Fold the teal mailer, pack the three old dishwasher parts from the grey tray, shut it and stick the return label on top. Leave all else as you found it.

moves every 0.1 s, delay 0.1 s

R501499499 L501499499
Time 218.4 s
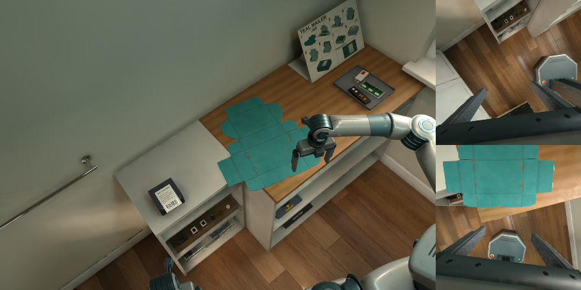C556 R567813428500600500597500524128e651755422 L443807299500600500597500524128e478740221

B503500501
B511502504
B522504508
B533505512
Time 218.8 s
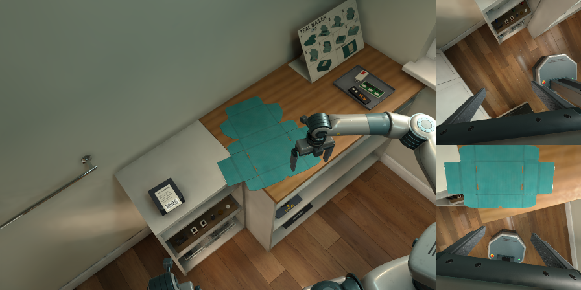C556 R564813431500600500597500525128e647756426 L441806300500600500597500525128e477740224

B542506515
L501499502 B549508518
B554509520
B556509520
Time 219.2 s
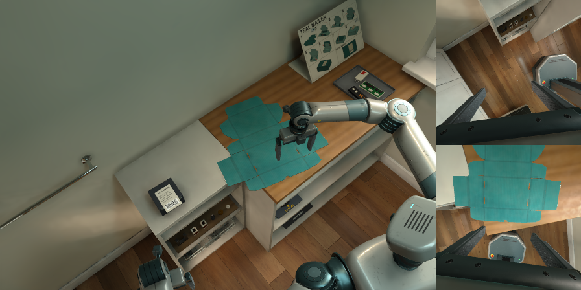C556 R547813448500600500595500530128e632756447 L432807311500600500595500530128e472740236

B556509520
B554508520
B551508519
B544507516
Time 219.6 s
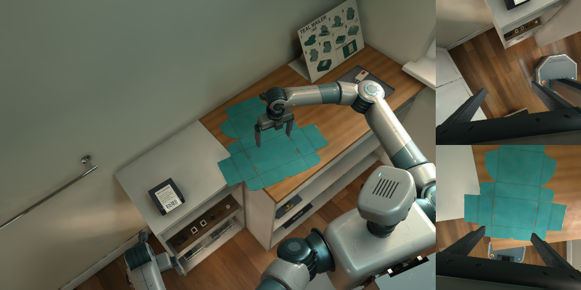C556 R528814465500600500593500536128e613755469 L421807322500600500593500536128e466740249

B536505513
B526503510
B515502506
hold
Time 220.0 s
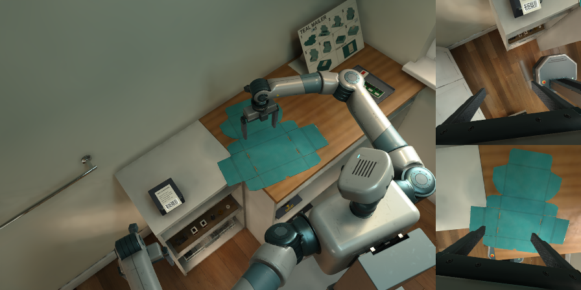C556 R518814474501600500592500538128e603755481 L415807327500600500592500538128e463739255

hold
hold
hold
hold
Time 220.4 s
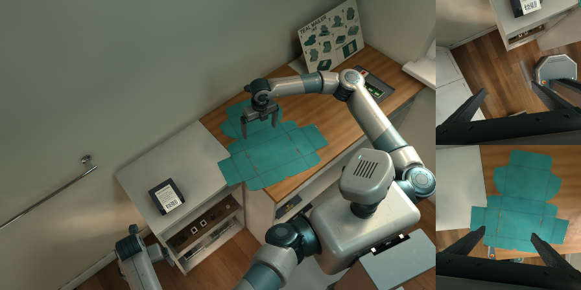C556 R519813473500600500592500538128e603755480 L416806326500600500592500539128e463740255

hold
hold
hold
hold
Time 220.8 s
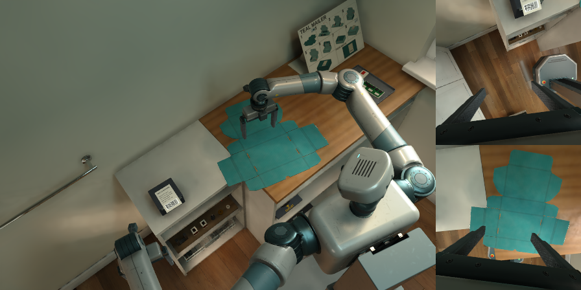C556 R518813473500600500592500538128e603755480 L416807327500600500592500538128e463740256

hold
hold
hold
L501500501
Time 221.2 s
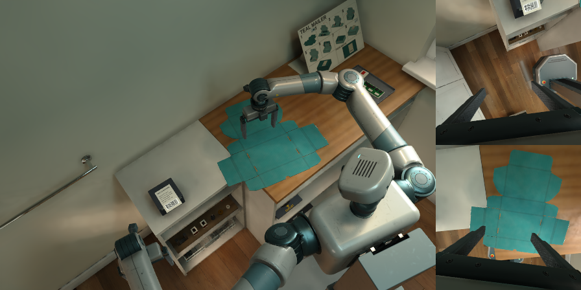C556 R518813473500600500592500538128e603755480 L416807327500600500592500538128e463740256

L499501504501502501500
L497503509502503501500
L495506514504505502500
L492509520505506503500
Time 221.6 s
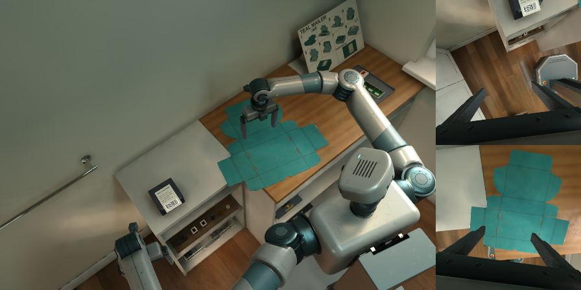C556 R518813473500600500592500538128e603755480 L415808329500600502593500536128e462741256

L490511525506508504500e488506508
L489513531507510504500
L488515537508511505500
L487517544510513506500
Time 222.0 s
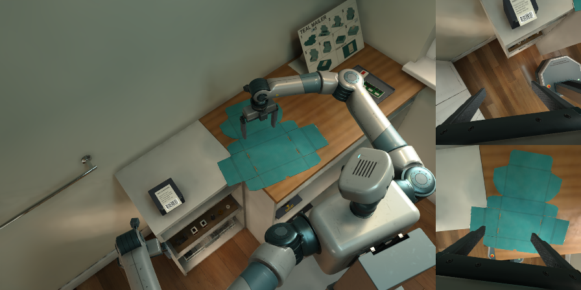C556 R518813473500600500592500538128e603755480 L411812339496600509596501526128e457743259

L486518550511515507500e478515516
L487518556512517507500e477515518
L488518561513518508500e476516520
L490518568515519509500
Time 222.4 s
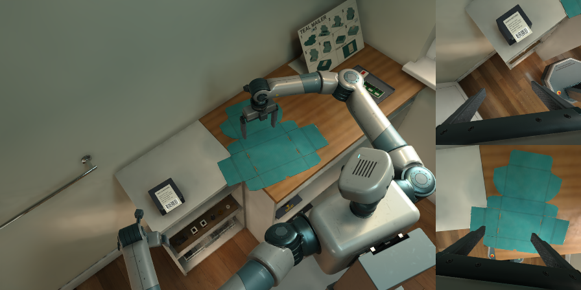C556 R518813473500600500592500538128e603755480 L406819356492597523599506509128e450748265

L492517574516521511500
L496516579517523512500
L501514584518524513500
L506511589520525513500
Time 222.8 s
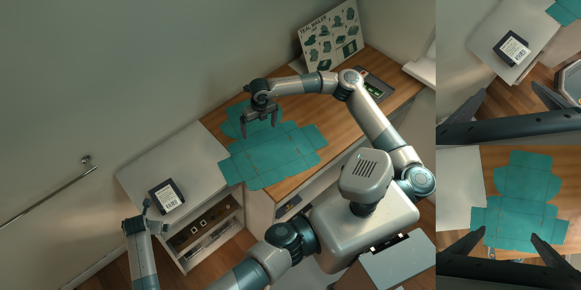C556 R518813473500600500592500538128e603755480 L404825381489590542597518487128e442755273

L512507593521526514500
L519504595523526515500
L527500597524527516500
L536496598526528517500
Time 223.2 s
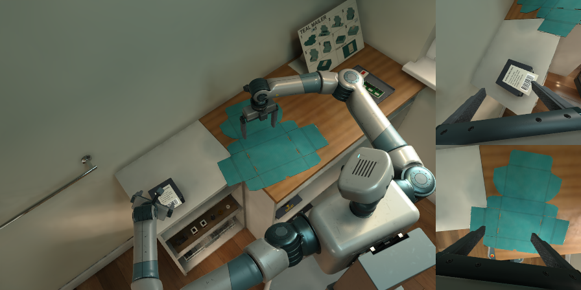C556 R518813473500600500592500538128e603755480 L410827412492576565586538466128e433764285

L542490599527528519500
L547487596527526520500
L553485593527525519500
L561483588528525518500
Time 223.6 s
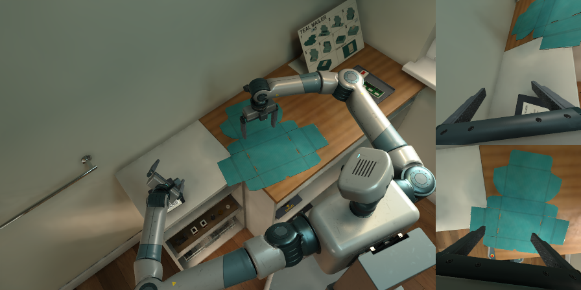C556 R518813473500600500592500538128e603755480 L424825443502553585563565458128e426773302

L571480582529525517500
L581477574530525516500
L592475565532526515500
L602473554533526513500
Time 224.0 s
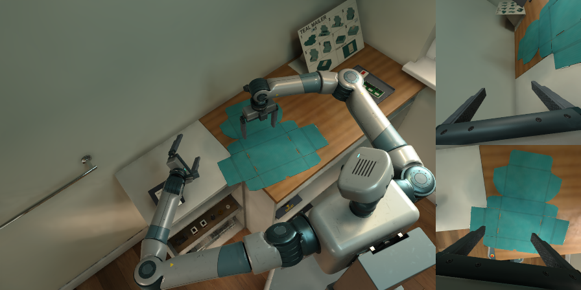C556 R518813473500600500592500538128e603755480 L448818468521526594539586468128e423786321

L609473542534527512500e504545561
L615472529535527510500e509547561
L613470516536527510500e513545559
L589470505534524514500e511530549
